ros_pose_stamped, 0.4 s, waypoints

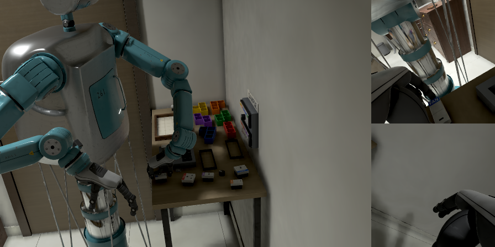R 276 -391 237, 0 0 -100, 100 0 0, 96, tips 15 -12 123, 21 106 124, 4 106 125. L 253 67 30, -7 27 -96, 95 32 2, 34, tips 15 -13 124, 15 -81 126, 7 -43 74. Base. Camera 683 -1116 841, -23 87 -43, 97 21 -8
right_pose: {position: {x: 0.2764, y: -0.3906, z: 0.2368}, orientation: {x: 0.707, y: 0.707, z: 0.000, w: 0.000}}
right_gripper: {position: 0.0960}
right_thumb: {thumb_x: 0.0150, thumb_y: -0.0120, thumb_z: 0.1231}
right_index: {index_x: 0.0212, index_y: 0.1056, index_z: 0.1243}
right_middle: {middle_x: 0.0040, middle_y: 0.1063, middle_z: 0.1253}
left_pose: {position: {x: 0.2533, y: 0.0672, z: 0.0302}, orientation: {x: -0.576, y: -0.805, z: -0.091, w: 0.110}}
left_gripper: {position: 0.0336}
left_thumb: {thumb_x: 0.0151, thumb_y: -0.0134, thumb_z: 0.1242}
left_index: {index_x: 0.0155, index_y: -0.0808, index_z: 0.1255}
left_middle: {middle_x: 0.0065, middle_y: -0.0431, middle_z: 0.0744}
base: {forward: 0.0000, left: 0.0000, turn_left: 0.000}

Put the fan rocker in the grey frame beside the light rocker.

right_pose: {position: {x: 0.2764, y: -0.3907, z: 0.2368}, orientation: {x: 0.707, y: 0.707, z: 0.000, w: 0.000}}
left_pose: {position: {x: 0.2536, y: 0.0674, z: 0.0306}, orientation: {x: -0.576, y: -0.805, z: -0.091, w: 0.110}}
left_gripper: {position: 0.0114}
left_thumb: {thumb_x: 0.0152, thumb_y: -0.0210, thumb_z: 0.1243}
left_index: {index_x: 0.0155, index_y: -0.0718, index_z: 0.1256}
left_middle: {middle_x: 0.0066, middle_y: -0.0432, middle_z: 0.0736}
